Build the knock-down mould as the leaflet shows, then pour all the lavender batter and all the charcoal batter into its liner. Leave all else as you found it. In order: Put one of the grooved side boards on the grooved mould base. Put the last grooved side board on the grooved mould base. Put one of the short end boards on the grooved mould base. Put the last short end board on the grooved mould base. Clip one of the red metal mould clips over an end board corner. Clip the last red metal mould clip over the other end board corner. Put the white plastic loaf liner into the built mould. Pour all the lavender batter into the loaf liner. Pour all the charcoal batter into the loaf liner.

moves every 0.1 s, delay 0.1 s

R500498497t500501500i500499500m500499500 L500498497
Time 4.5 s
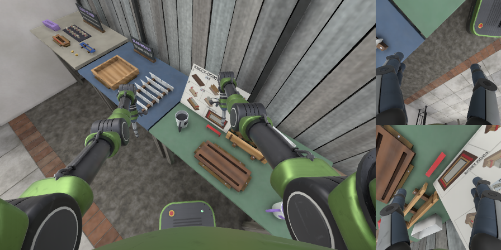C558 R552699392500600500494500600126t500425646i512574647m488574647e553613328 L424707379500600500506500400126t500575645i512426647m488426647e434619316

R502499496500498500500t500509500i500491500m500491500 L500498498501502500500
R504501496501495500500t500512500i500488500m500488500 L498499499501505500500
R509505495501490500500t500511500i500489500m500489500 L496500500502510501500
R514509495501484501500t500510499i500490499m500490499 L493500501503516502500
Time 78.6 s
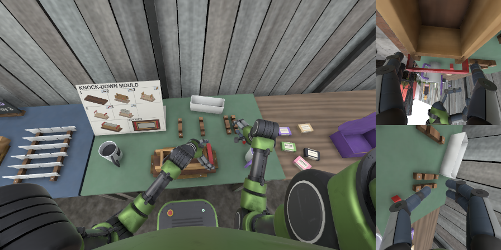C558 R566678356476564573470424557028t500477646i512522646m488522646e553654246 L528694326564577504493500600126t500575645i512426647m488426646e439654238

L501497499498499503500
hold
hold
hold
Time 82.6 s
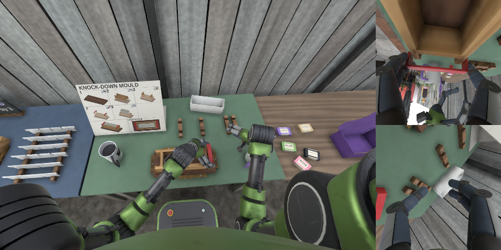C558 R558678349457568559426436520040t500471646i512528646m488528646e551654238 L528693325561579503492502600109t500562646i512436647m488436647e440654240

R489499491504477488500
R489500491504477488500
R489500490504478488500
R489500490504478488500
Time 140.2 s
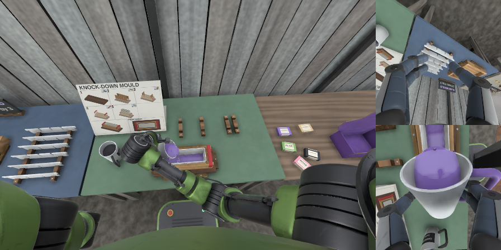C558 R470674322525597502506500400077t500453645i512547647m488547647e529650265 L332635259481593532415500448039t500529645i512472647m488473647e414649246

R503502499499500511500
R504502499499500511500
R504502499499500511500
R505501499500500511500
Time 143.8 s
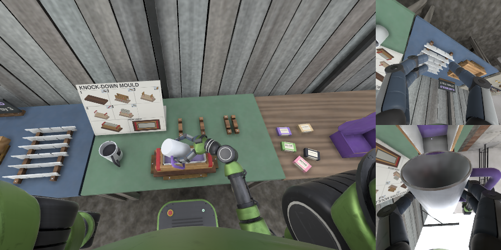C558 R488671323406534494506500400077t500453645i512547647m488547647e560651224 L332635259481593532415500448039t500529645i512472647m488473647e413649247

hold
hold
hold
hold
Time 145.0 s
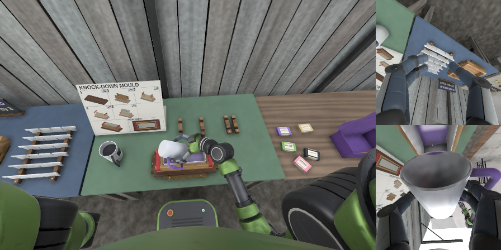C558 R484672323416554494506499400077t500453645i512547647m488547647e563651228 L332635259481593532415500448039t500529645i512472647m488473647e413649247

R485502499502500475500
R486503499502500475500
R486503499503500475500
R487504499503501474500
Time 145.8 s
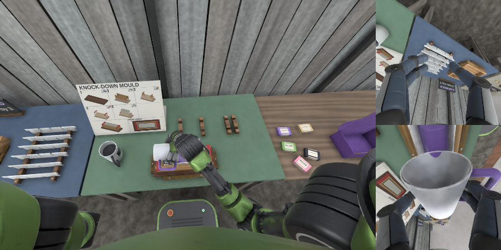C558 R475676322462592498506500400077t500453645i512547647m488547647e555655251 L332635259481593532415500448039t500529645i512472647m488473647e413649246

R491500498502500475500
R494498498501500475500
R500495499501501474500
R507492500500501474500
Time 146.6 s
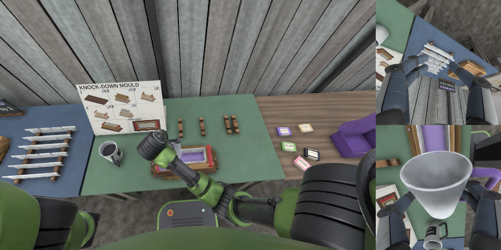C558 R477674323518598499504499400077t500453645i512547647m488547647e535652263 L332635259481593532415500448039t500529645i512472647m488473647e414649246

R524491502500503475500
R525493502500503474500
R527494502499503474500
R529496501499504475500
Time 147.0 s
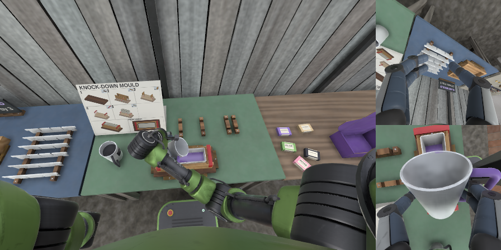C558 R484671323541591498501498400077t500453645i512547647m488547647e531650265 L332635259481593532415500448039t500529645i512472647m488473647e413649246

R531497502499504475500
R534499502499505475500
R538501503499505475500
R542502503499506475500
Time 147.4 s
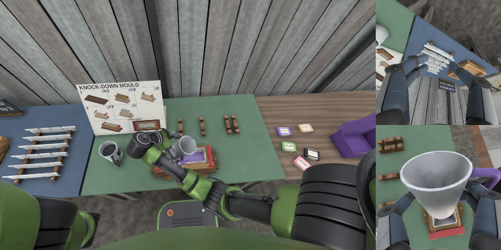C558 R494670324565576495495497400077t500453645i512547647m488547647e529650266 L332635259481593532415500448039t500529645i512472647m488473647e414649246

R549504504499507476500
R556506504499509476500
R563509505498510479500
R569511505498511482500
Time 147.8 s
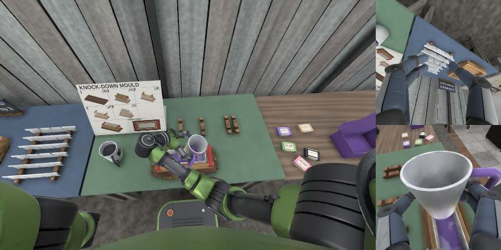C558 R510671325582556488487498401077t500453645i512547647m488547647e533651266 L332635259481593532415500448039t500529645i512472647m488473647e414649246

R572514505498512486500
R573516504499512489500
R573518503499513492500
R572520503500513495500
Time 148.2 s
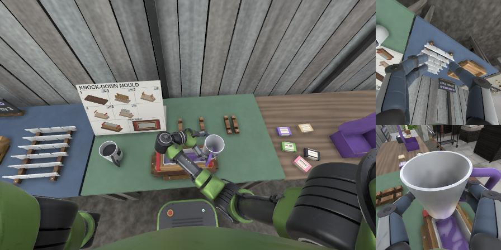C558 R535676327588539474472499404077t500453645i512547647m488547647e543653263 L332635259481593532415500448039t500529645i512472647m488473647e413649246

R572522503500513497500
R572523503500513498500
R572523503500512499500
R572523502500512499500
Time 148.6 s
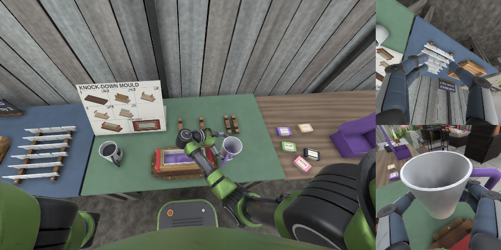C558 R555681328585535462459500409077t500453645i512547647m488547647e548654261 L332635259481593532415500448039t500529645i512472647m488473647e413649246

R572523502500512500500
R571524502500512500500
R566527502501512501500
R558529502501510501500
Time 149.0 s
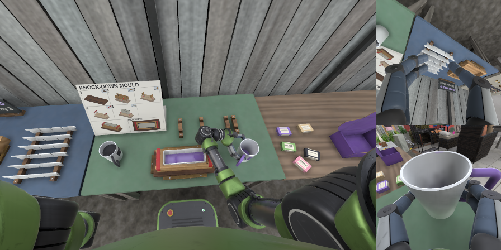C558 R577689328580534450447500415077t500453645i512547647m488547647e551654261 L332635259481593532415500448039t500529645i512472647m488473647e413649246

R540522501
R522513500501503500500
hold
hold
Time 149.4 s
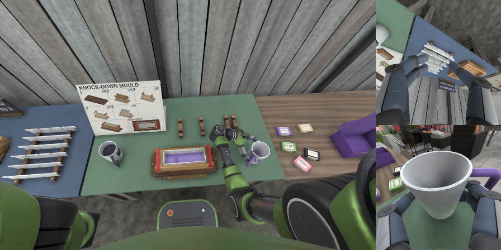C558 R592696328574535443439500421077t500453645i512547647m488547647e552654263 L332635258481593532415500448039t500529645i512472647m488473647e413649246

hold
hold
hold
hold
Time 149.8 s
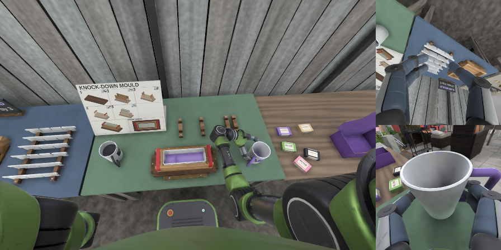C558 R592697328574535443439501421077t500453645i512547647m488547647e553654264 L332635258481593532415500448039t500529645i512472647m488473647e413649246

R501500500
hold
hold
hold
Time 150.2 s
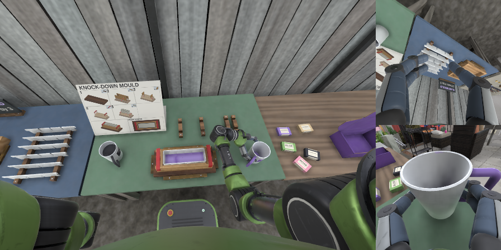C558 R592697328575535443439501421077t500453645i512547647m488547647e553654264 L332635258481593532415500448039t500529645i512472647m488473647e413649246

R501510500
R501519499
R501523499
R501519499
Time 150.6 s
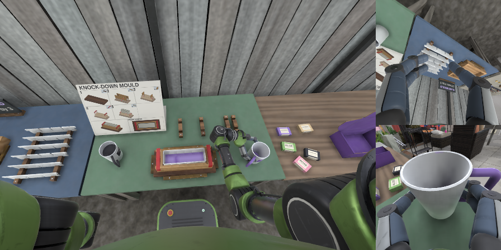C558 R592699328575535443439501421077t500453645i512547647m488547647e552653265 L332635258481593532415500448039t500529645i512472647m488473647e413649246

hold
R501505499
hold
hold
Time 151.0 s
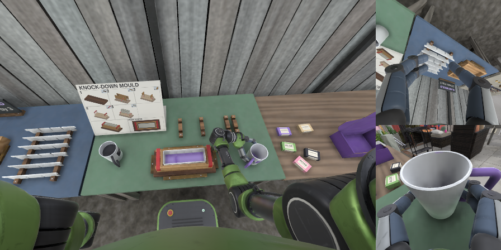C558 R593704328575535443439501421077t500453645i512547647m488547647e552653267 L332635258481593532415500448039t500529645i512472647m488473647e413649246

hold
hold
R501502499t500511500i500491500m500491500 L501499499
Rt500499500i500499500m500499500
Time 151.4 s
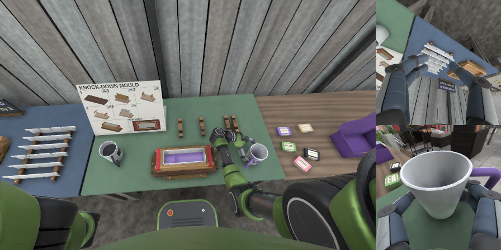C558 R593704329575535443439500421077t500453645i512547647m488547647e552653267 L332635259481593532415500448039t500529645i512472647m488473647e413649246

Rt500498500i500501500m500502500
Rt500497500i500503500m500503500
Rt500497500i500504500m500504500
Rt500492500i500508500m500508500
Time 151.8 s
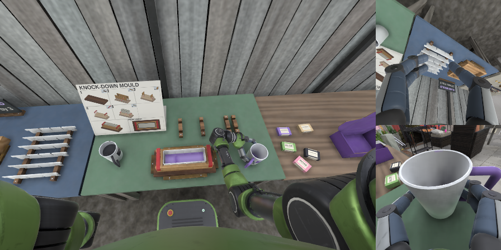C558 R593704328575535443439500421082t500450645i512549647m488549647e552653267 L332635259481593532415500448039t500529645i512472647m488473647e413649246

Rt500486500i500513500m500513500
Rt500488500i500510500m500510500
R501499499t500493500
hold
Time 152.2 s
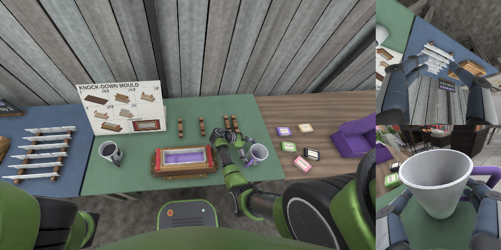C558 R593704328575535443439501421104t500439645i512560647m488560647e552653267 L332635258481593532415500448039t500529645i512472647m488473647e413649246

hold
hold
R494497504 L505502504498501501500t500508500i500491500m500491500
R486493510 L510505510496504501500t500517500i500483500m500483500
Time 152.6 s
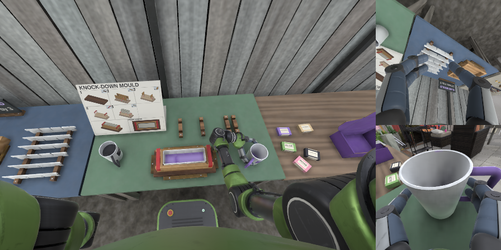C558 R593704328575535443439501421107t500437645i512561647m488561647e552653267 L332635258481593532415500448039t500529645i512472647m488473647e413649246

R474488519 L518510521492507501500t500524500i500476500m500475500
R466483527 L524515531488510501500t500527500i500472500m500472500
R459479531 L530518539486513501500t500527500i500476500m500475500
R460475529500503500500 L534521542484515501500i500479499m500479499
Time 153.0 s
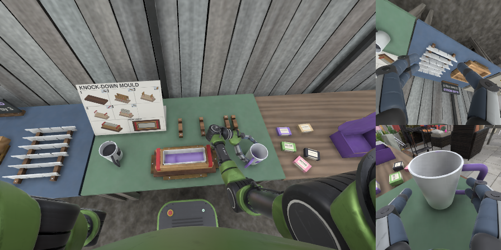C558 R584700335575535443439501421107t500437645i512561647m488561647e549651275 L337639266482595525411495455092t500555646i512446647m488446647e421651250

R477468510500509500500 L536521544484516501500t500513499i500487499
R500462487501515499500 L536522544483516501500
R523462466501520498500 L537522544483516501500t500503500
R536466453501523498500 L538522543483516501500
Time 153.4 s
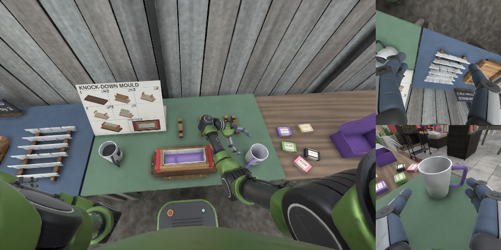C558 R577692338571535438434501425107t500437645i512561647m488561647e547650279 L347645277484598512405488470124t500571645i512430647m488430647e429653251

R543474446501525498500 L538522543483516501500
R545483442500525499500 L538523544484516501500
R546490441500526499500 L537523545484516501500
R545496440499525499500 L538524545484516501500
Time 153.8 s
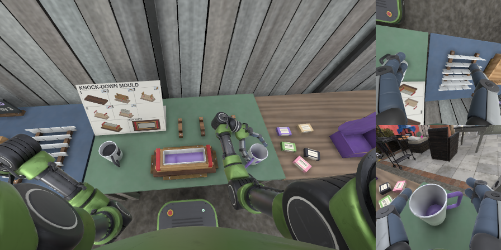C558 R590682320550535421415503448107t500437645i512561647m488561647e553653269 L360653293482598494402482493126t500573645i512429646m488430647e437654251

R545499439499525500500 L538523544483516501500
R545502438499525500500 L538523544483516501500
R546504438500525500500 L538523543484516501500
R545505438500525500500 L539524544484516501500
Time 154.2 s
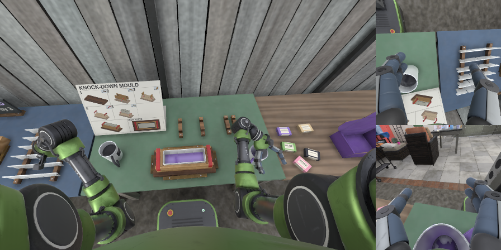C558 R602682303529535411405503470107t500437645i512561647m488561647e556654263 L370660306479596480403481511126t500573645i512429646m488430647e439654252

R545505438500525500500 L539524543484516502500
R544506437500525500500 L539524543484516502500
R545506437500525500500 L539523543484516502500
R544506436500524501500 L539524543484516501500
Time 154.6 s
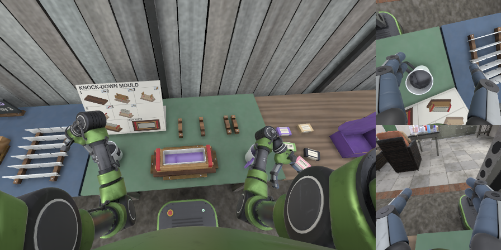C558 R615683283502535406400502499107t500437645i512561647m488561647e558654259 L383668319472590467407483532126t500573645i512429646m488430647e440654257

R544506436500524501500 L540524543484516501500
R544506435500524501500 L540524542484516502500
R544505435500524500500 L540523541484516502500
R543505435500523500500 L539523540484516502500
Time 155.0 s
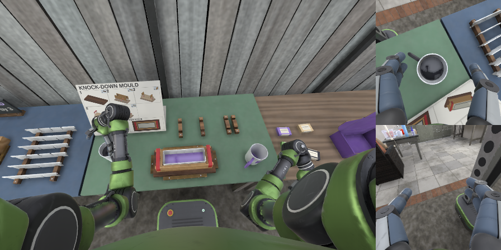C558 R628685263475535409404501527107t500437645i512561647m488561647e563654259 L395675333463582456414489550126t500573645i512429646m488430647e441652265

R542504436501523500500 L536525537484516501500
R539503439501521500500 L530527531486514501500
R532502449501518500500 L517525517490510501500
R523501461500513500500 L505521504495506500500
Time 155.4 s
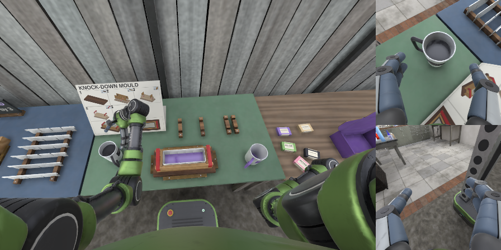C558 R641687243452535419414500551107t500437645i512561647m488561647e575651261 L407683345453572449425497566126t500573645i512429646m488430647e444649276

R514501476 L497514497498503500500
hold
hold
R500499499
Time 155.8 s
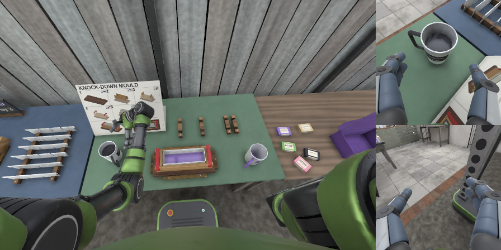C558 R646687233443535426421500561107t500437645i512561647m488561647e584649260 L408689347450569448428500570126t500573645i512429646m488430647e445649277

hold
L500500499
hold
hold
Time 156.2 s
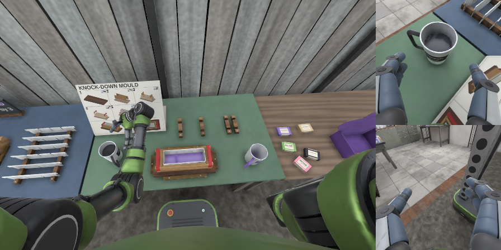C558 R647687233443535425421500561107t500437645i512561647m488561647e584649260 L408689347450569448429500570126t500573645i512429646m488430647e445649276

R498499499 L498500498
hold
R498499499
hold
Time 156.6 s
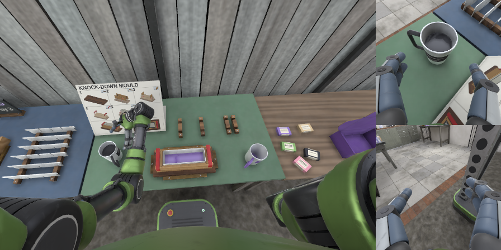C558 R646687233443535425421500561107t500437645i512561647m488561647e584649260 L408689346450569449429500570126t500573645i512429646m488430647e445649276

hold
L497504495t500495500i500505500m500505500
L494509491
L488517484t500495500i500505500m500505500
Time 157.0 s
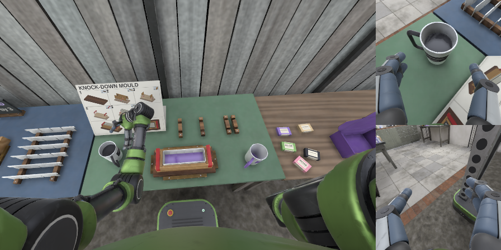C558 R646687233443535425421500561107t500437645i512561647m488561647e584649260 L407690346450569449429500570121t500570646i512432647m488432647e444649275

L484523480t500496500i500505500m500505500
L480528477t500495500i500505500m500505500
L479529476i500505500m500505500
L480527478t500496500i500505500m500505500
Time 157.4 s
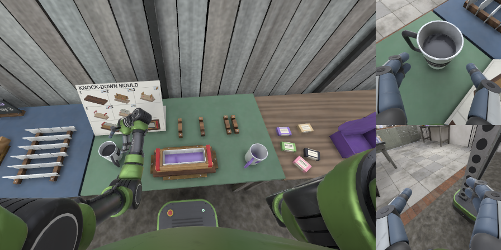C558 R646687233443535425421500561107t500437645i512561647m488561647e584649260 L403696341450569448428500570111t500565646i512437647m488437647e443651271

L483523481t500496500i500505500m500505500
L486519485t500496500i500505500m500505500
L489514488t500496500i500505500m500505500
L492509492t500496500i500505500m500505500
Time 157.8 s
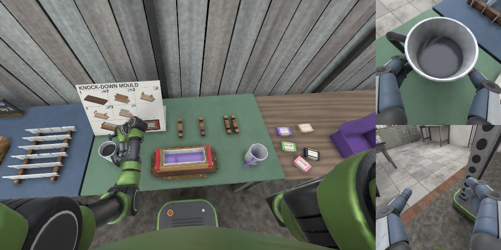C558 R646687233443535425421500561107t500437645i512561647m488561647e584649260 L398704335450570448428500570100t500560646i512443647m488443647e442652266

Lt500496500i500505500m500505500
Lt500496500i500505500m500505500
Lt500496500i500505500m500505500
L500500499t500496500i500505500m500505500
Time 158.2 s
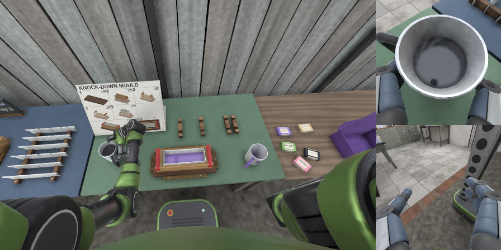C558 R646687233443535425421500561107t500437645i512561647m488561647e584649260 L396706333450569448428500570090t500556646i512448646m488449647e442652265

Lt500496500i500505500m500505500
Lt500496500i500505500m500505500
Lt500496500i500505500m500505500
Lt500495500i500501500m500505500
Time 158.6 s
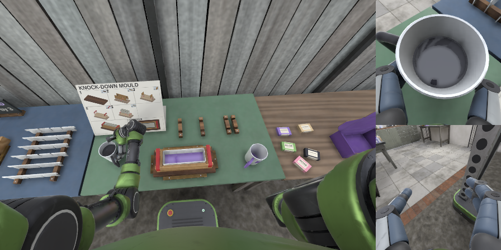C558 R646687233443535425421500561107t500437645i512561647m488561647e584649260 L396706333450569449429500570080t500551646i512453646m488454646e442652265

Lt500499500i500501500m500501500
Lt500492500i500507500m500506500
Lt500484499i500513499m500512499
Lt500478498i500517499m500516499
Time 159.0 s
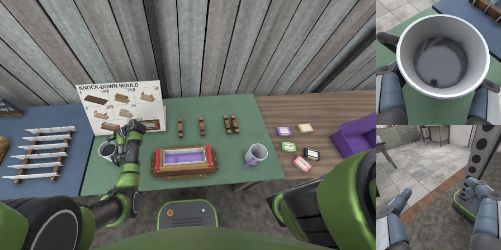C558 R646687233443535425421500561107t500437645i512561647m488561647e584649260 L396706333450569449429500570078t500550646i512454646m488455647e442652265

hold
Lt500478497i500518498m500518498
Lt500478498
hold
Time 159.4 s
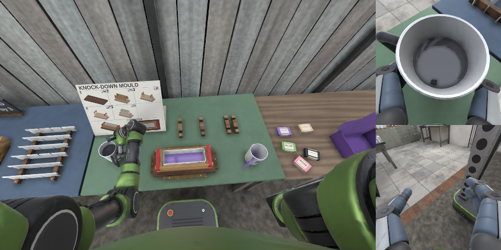C558 R646687233443535425421500561107t500437645i512561647m488561647e584649260 L396706333450570448429500570075t500548645i512456646m488456646e442652265

hold
L499491499
L501482500
L512471502500502500500
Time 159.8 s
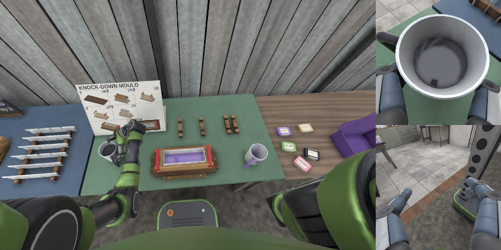C558 R646687233443535425421500561107t500437645i512561647m488561647e584649260 L396706333450570448429500570075t500548645i512455646m488456647e442652264

L526465505500505500500
L544466509500508500500
L557470511500510500500
L566475512500511500500
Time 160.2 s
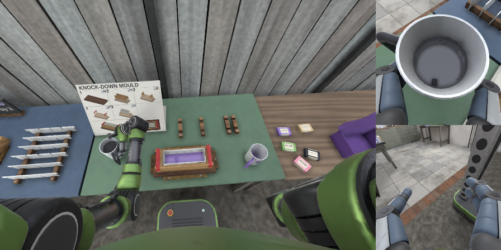C558 R647687233443535425421501561107t500437645i512561647m488561647e584649260 L403696335448570451432500573075t500548645i512455646m488456646e444653263

L569477513500512500500
L569478512500512500500
L569479512500512499500
L570479511500512499500
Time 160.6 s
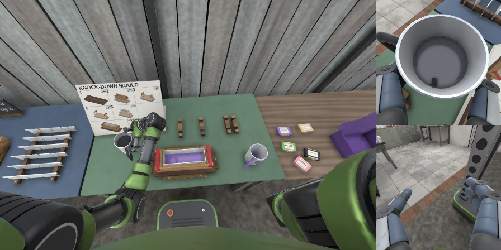C558 R646687233443535425420500561107t500437645i512561647m488561647e584649260 L426688339441569459443500582075t500548645i512455646m488456646e449652264

L570479510500512499500
L571479507500512500500
L571480505500512500500
L571482499500512500500
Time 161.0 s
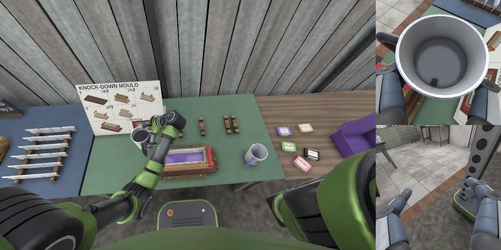C558 R646687233443535425420500561107t500437645i512561647m488561647e584649260 L446683343437570467454500589075t500548645i512455646m488456646e454651267

L571484494500513499500
L570488485500512499500
L569491479500512500500
L568494472499511500500
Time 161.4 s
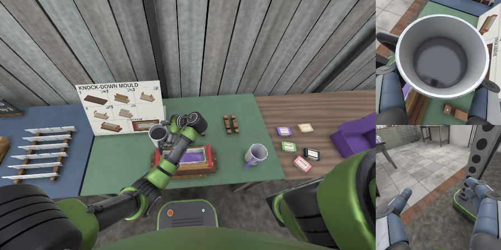C558 R646687233443535425420500561107t500437645i512561647m488561647e583649260 L471678341432570477468500595075t500548645i512455646m488456646e463649269

L567495469499511500500
L565496466500511499500
L564497465500511497500
L563497464499511493500
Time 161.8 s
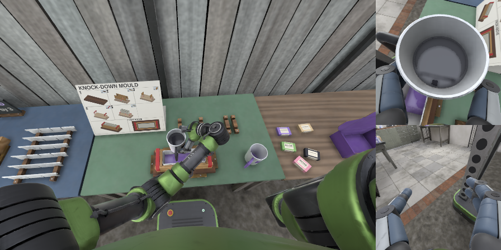C558 R646687233443535425420500561107t500437645i512561647m488561647e583649260 L490677333430569485479500598075t500548645i512455646m488456646e469648267

L560497465497510489500
L550496471496508483500
L538494478495506479500
L525493486494503477500
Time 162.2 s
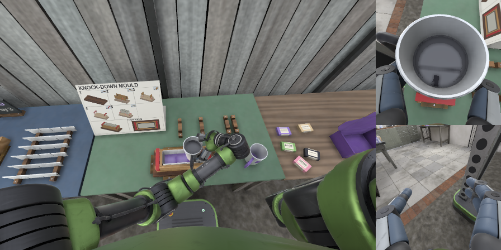C558 R646687233443535425420500561107t500437645i512561647m488561647e583649260 L510676322435576491491503600075t500548645i512455646m488456646e475647264

L515493491494502478500
L509493495495501481500
L505494497496500486500
hold
